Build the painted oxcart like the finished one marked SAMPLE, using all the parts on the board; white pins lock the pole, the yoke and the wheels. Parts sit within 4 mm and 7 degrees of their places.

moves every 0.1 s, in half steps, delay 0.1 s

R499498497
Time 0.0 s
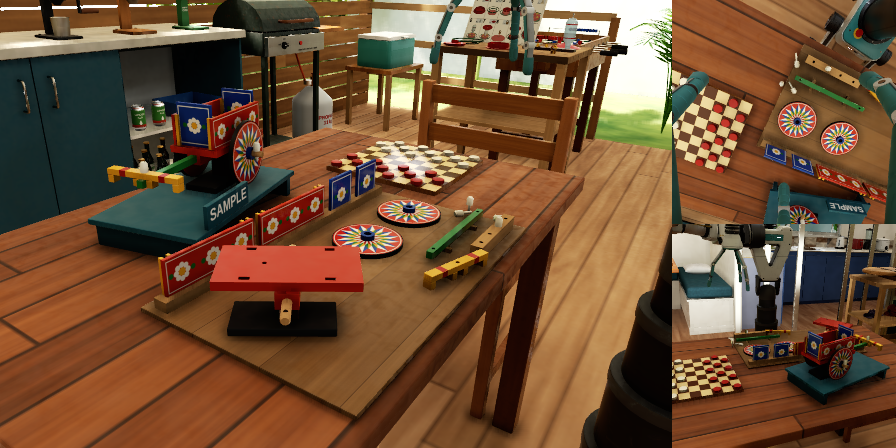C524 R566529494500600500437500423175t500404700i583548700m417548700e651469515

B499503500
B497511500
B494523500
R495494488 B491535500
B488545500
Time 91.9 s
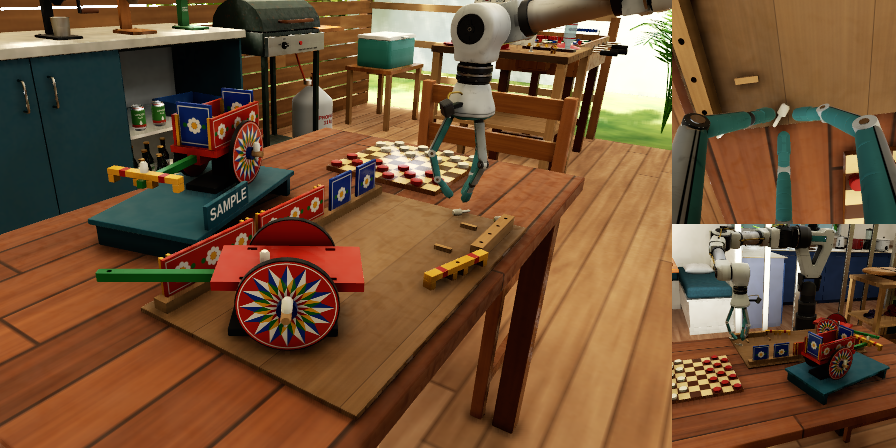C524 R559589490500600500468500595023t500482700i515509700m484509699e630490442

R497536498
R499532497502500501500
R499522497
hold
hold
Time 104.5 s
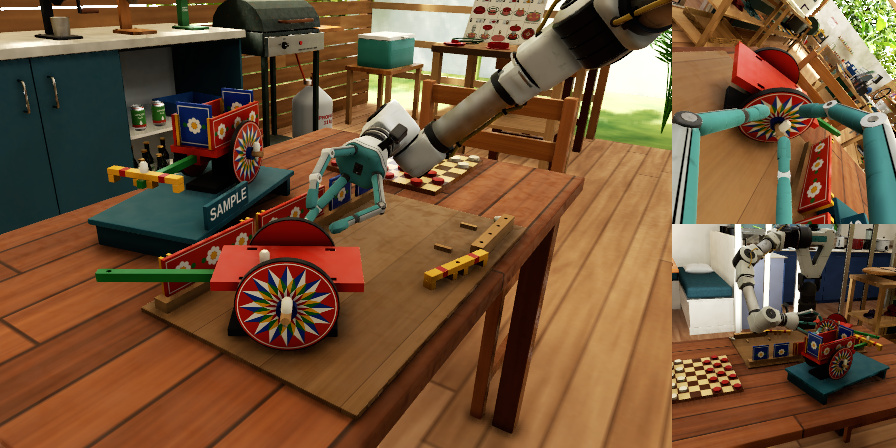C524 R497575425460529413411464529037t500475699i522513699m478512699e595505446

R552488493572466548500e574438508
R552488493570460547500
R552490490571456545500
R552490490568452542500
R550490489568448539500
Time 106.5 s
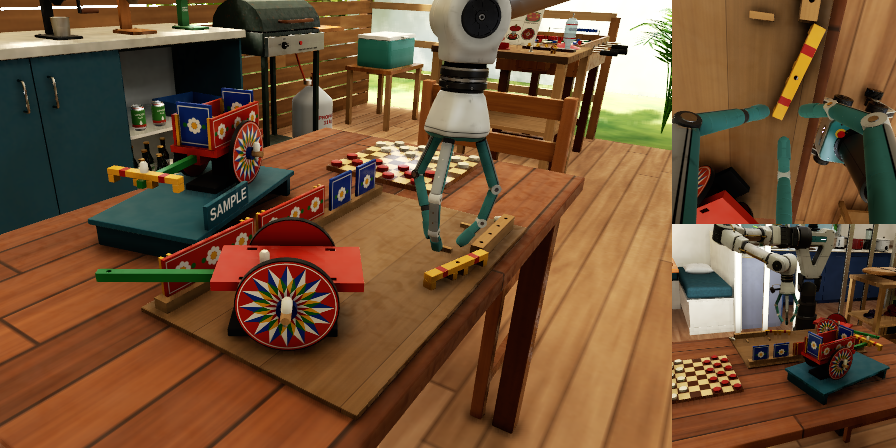C524 R540582424499600498558499419037t500475699i522513699m478512699e622481445

R505510496
hold
hold
hold
R499510497
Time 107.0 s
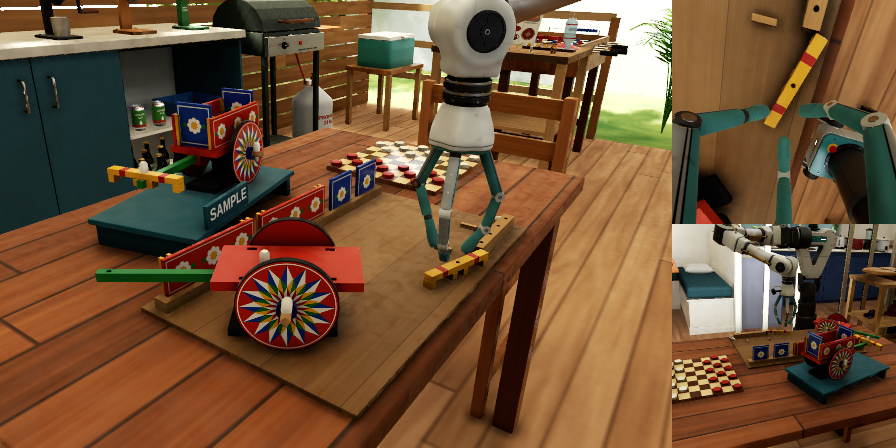C524 R541584424500600500562500422037t500475699i522513699m478512699e621481445

R500524500
R500538500500498500500
R500544500e485508503
R501542498
R499532497
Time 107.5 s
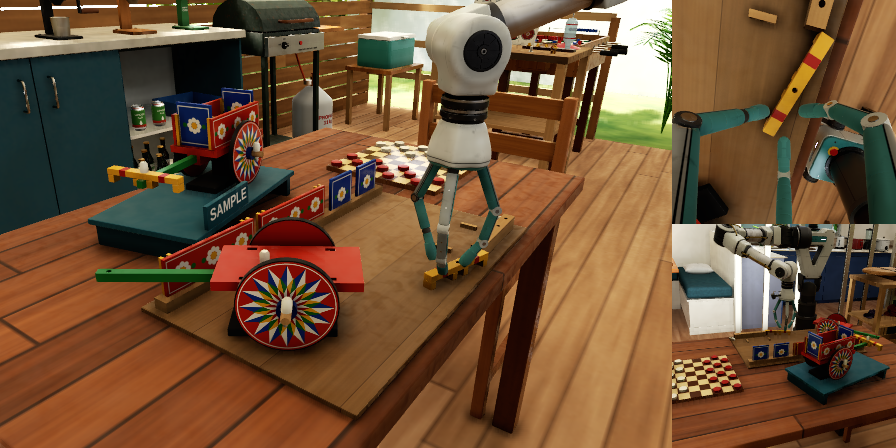C524 R540591425500600500563500422037t500475699i522513699m478512699e619482446

R500520496
hold
hold
Rt500503500i498499500m501499500
Rt500505500i496498500m503498500
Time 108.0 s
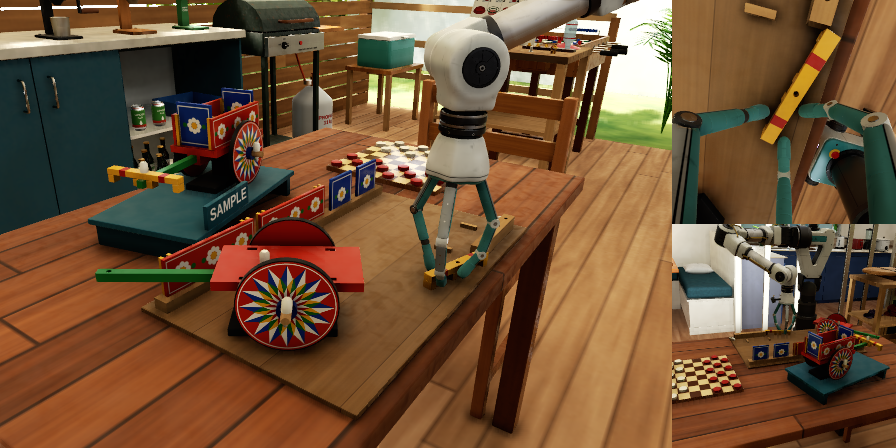C524 R540594425500600500563500422037t500476699i522513699m479512699e618483446

Rt500505500i496498500
Rt500505500i496498500m503498500
Rt500505500i496498500m503498500
Rt500505500i496497500m503498500
Rt500499500i496497500m503498500
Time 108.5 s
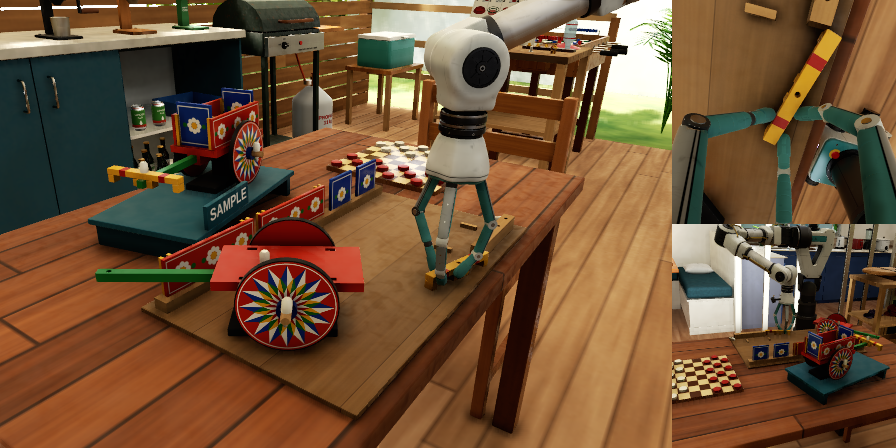C524 R540594425500600500563500422024t500483700i516510700m483510699e618483446

Rt500499500i501500500m504498500
Ri501500500
Rm504498501
Rm504497500
Rt500507498i492495498m506496498
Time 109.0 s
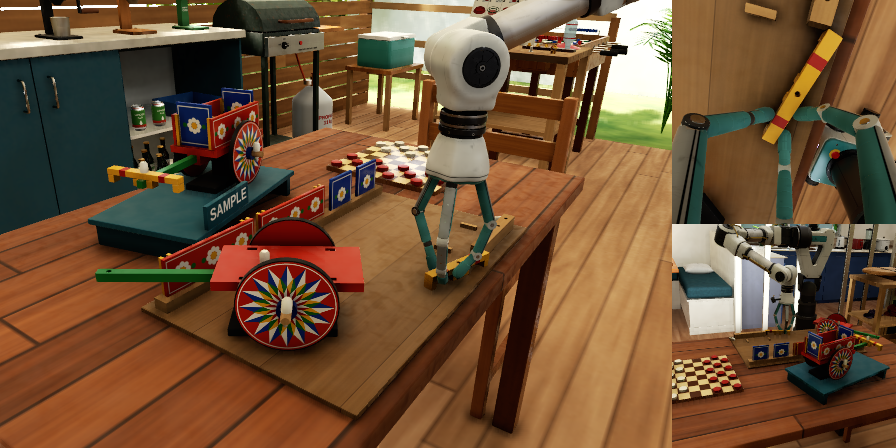C524 R540594425500600500563500422021t500481700i516509700m488508700e618483446

Rt500514495i485491494m512492494
Rt500519493i480488491m517488491
Ri488489494m513487493
Ri495489497m508487495
Rt500516495i495488497m507486496
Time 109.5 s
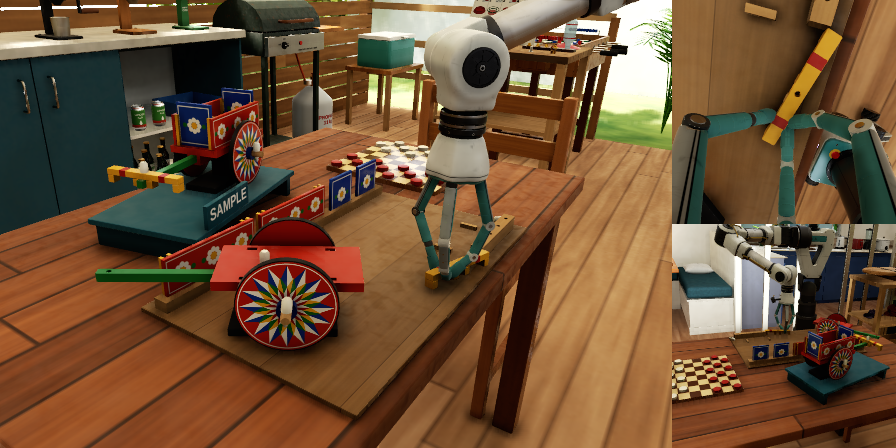C524 R540594425500600500563500422010t500484699i505507696m495507697e618483446

hold
Ri495487496m506485495
hold
Rt500517494i496488497m505485495
R501490498
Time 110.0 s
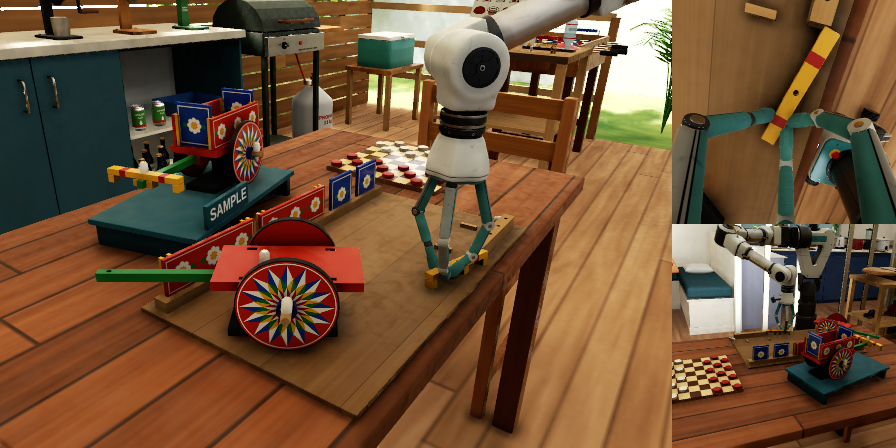C524 R540594425500600500563500422009t500482699i506506697m495506697e618483446

R501478498i497488498m503485496
R497456498
R493430496500496500500i499488497
R478404490500488500500i488492494m512492494
R457382482500478500500
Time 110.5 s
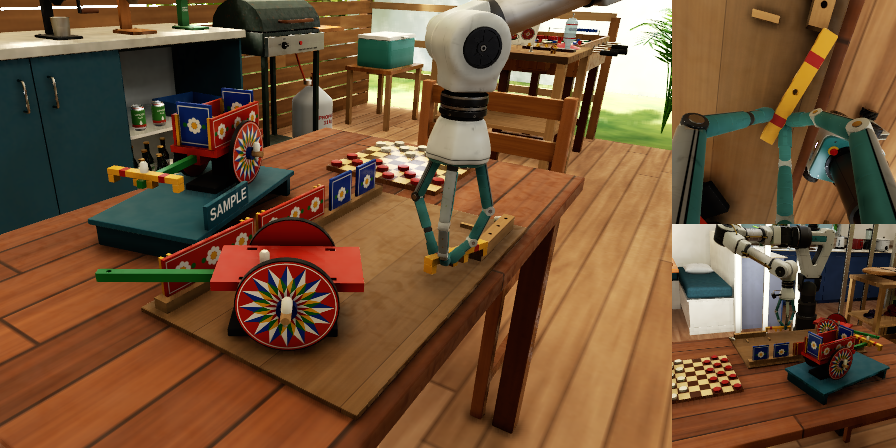C524 R539584424500600500565500424009t500482699i505505697m495505697e620481446

R429380471499468502500e453454510
R402390462501460503500i490489494m510489494
R380410456501454503500
R367432451501452503500
R357448448500452504500
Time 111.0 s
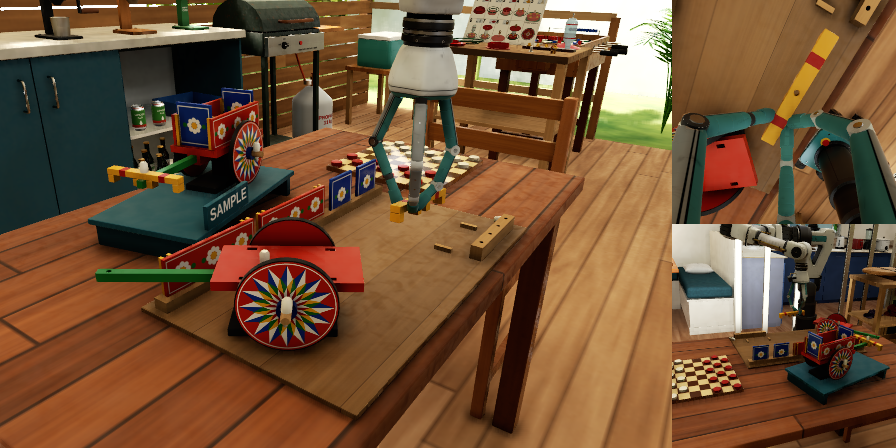C524 R520564418498600500583501444009t500483699i505506697m496506696e601471448

R352462445501454505500e359472493
R352468445501454505500
R351472442501452505500t500517495m509488495
R352474445501452505500
R352474445503452506500
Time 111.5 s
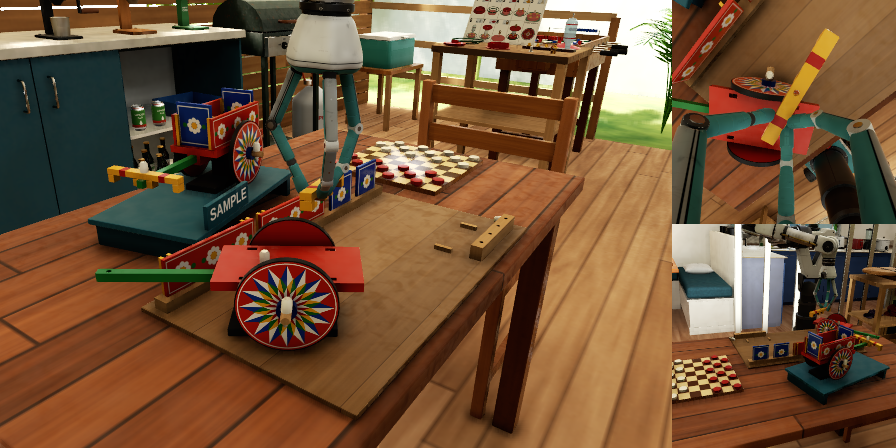C524 R489557407496600499597504475009t500483699i505506696m496506696e570467444

R352476445503456506500t500517494i490491494m511490494
R350476444503462506500e373502443
R350482444502470504500e370506433
R349490446502480504500e375508424
R355512444
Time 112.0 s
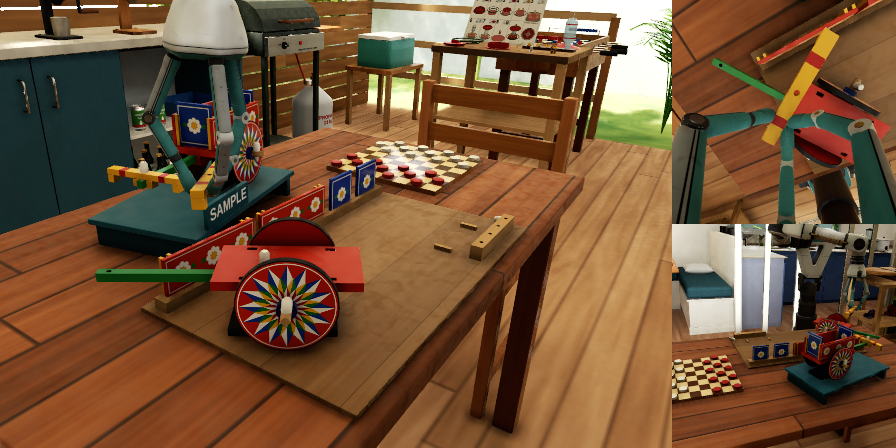C524 R457553396494600500600506501009t500483699i505507696m496507696e542467431

R361540448
R384570457
R417592468
R449594480
R475576491
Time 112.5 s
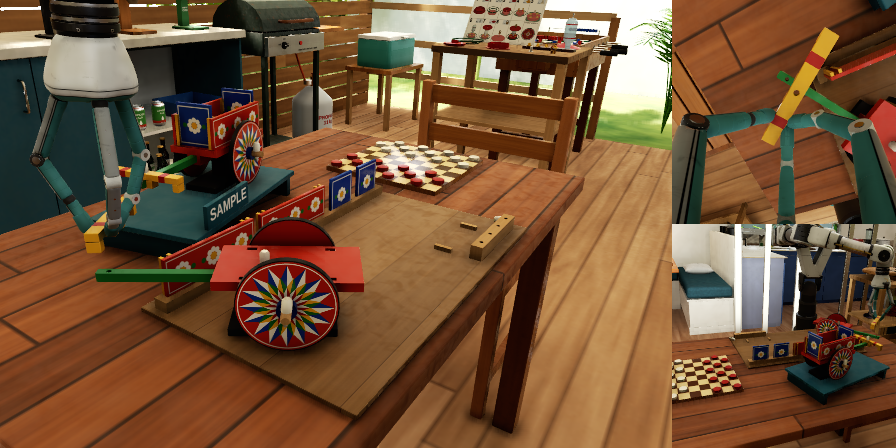C524 R435567388494600500600506503009t500483699i505507696m496507696e523478416

R491550495
hold
hold
hold
hold
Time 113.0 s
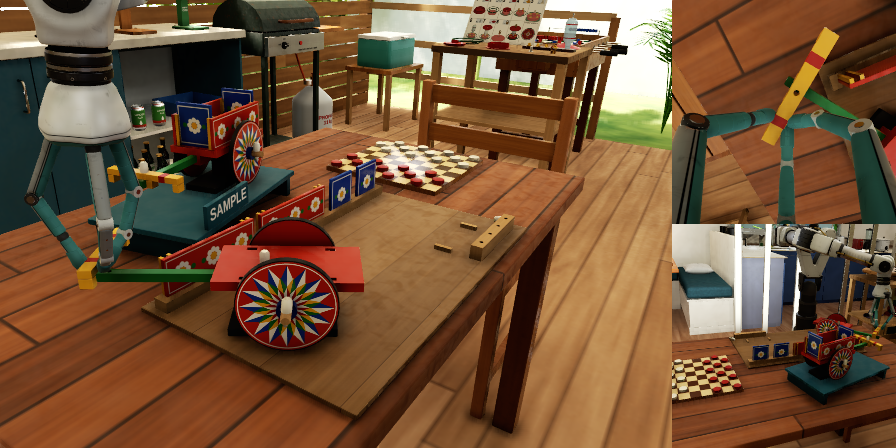C524 R433573388493600500600507503009t500483699i505507696m496507696e522482415

hold
R499502497502502501500
R498508499502504501500
R499512497502506504500
R501512498
R501512498
R501512498
